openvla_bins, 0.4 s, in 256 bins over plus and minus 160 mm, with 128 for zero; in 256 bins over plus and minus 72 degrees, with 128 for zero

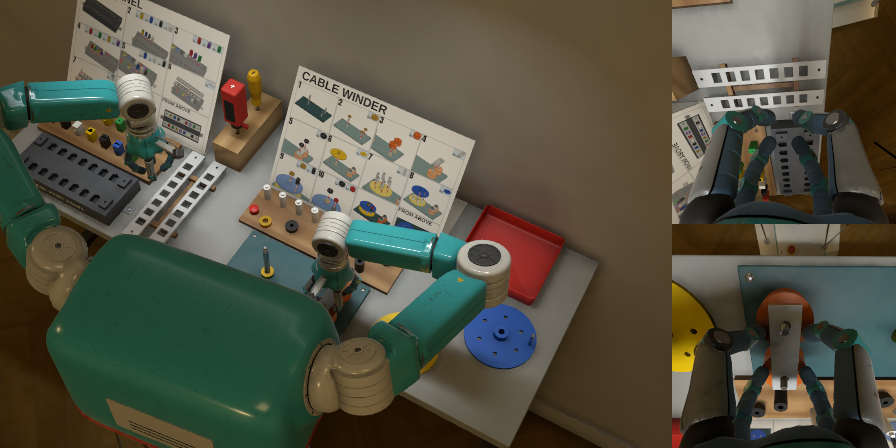R -8 144 1863, -2 58 82, -26 -79 55, 53, tips 0 -33 123, 33 0 123, 0 33 123, -33 0 123. L -384 -117 1893, -1 58 82, 18 80 -57, 28, tips 0 21 123, 21 0 123, 0 -21 123, -21 0 123. Base. Camera 1675, 1 -57 -82

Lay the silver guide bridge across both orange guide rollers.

131 113 110 128 127 127 91 128 132 128 124 128 128 128 124 128 132 128 128 128 128 128 128 128 128 57 128 128 128 128 128 128 128 128 128 128 128 128 128 128 128
